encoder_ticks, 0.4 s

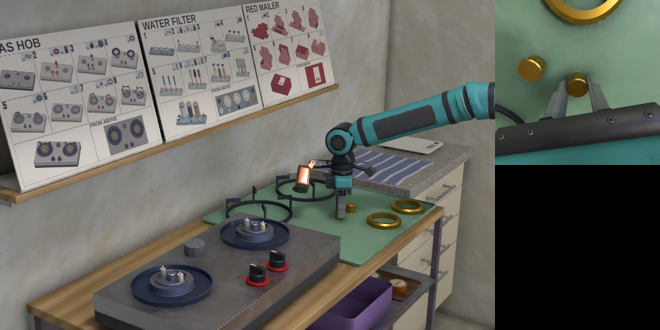R joints -5 8 105 0 67 -26, 714 56 26, 0 0 -100, -51 86 0, 31. Camera -75 1906 831, 49 -81 -31, -86 -51 0
1992,2140,3238,2047,2812,1755,31

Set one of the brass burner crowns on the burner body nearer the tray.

1912,2157,3173,2047,2860,1835,0
